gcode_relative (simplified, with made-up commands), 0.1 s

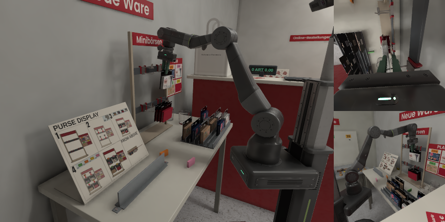R 526 -439 413, 15 -8 -99, 85 -49 17, 14. Base. Camera 534 813 524, -2 -96 -29, -100 2 1

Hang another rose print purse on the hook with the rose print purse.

G91 G1 X-0.1 Y0.1 Z1.8
